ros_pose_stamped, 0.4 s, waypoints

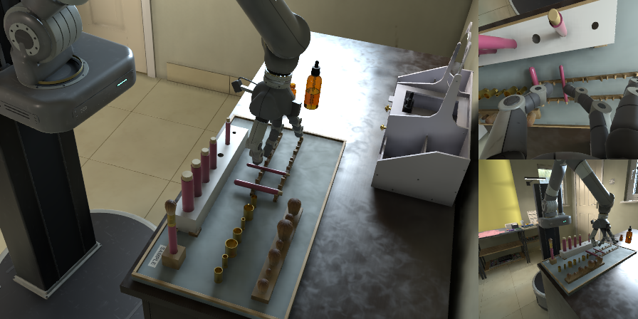R 483 190 78, -3 -16 -99, 4 99 -16, 19, tips 0 -22 176, 30 125 157, 0 20 178, -30 124 157. Base. Camera 893 -697 865, -36 68 -64, 87 49 3
pose: {position: {x: 0.4829, y: 0.1899, z: 0.0776}, orientation: {x: -0.023, y: -0.996, z: 0.082, w: 0.015}}
gripper: {position: 0.0191}
thumb: {thumb_x: 0.0000, thumb_y: -0.0222, thumb_z: 0.1764}
index: {index_x: 0.0303, index_y: 0.1246, index_z: 0.1571}
middle: {middle_x: 0.0000, middle_y: 0.0202, middle_z: 0.1779}
ring: {ring_x: -0.0303, ring_y: 0.1243, ring_z: 0.1568}
base: {forward: 0.0000, left: 0.0000, turn_left: 0.000}

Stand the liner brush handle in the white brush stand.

pose: {position: {x: 0.5199, y: 0.2002, z: 0.0569}, orientation: {x: 0.078, y: -0.975, z: 0.033, w: 0.205}}
thumb: {thumb_x: 0.0000, thumb_y: -0.0216, thumb_z: 0.1763}
index: {index_x: 0.0303, index_y: 0.1242, index_z: 0.1574}
middle: {middle_x: 0.0000, middle_y: 0.0203, middle_z: 0.1778}
ring: {ring_x: -0.0303, ring_y: 0.1241, ring_z: 0.1570}
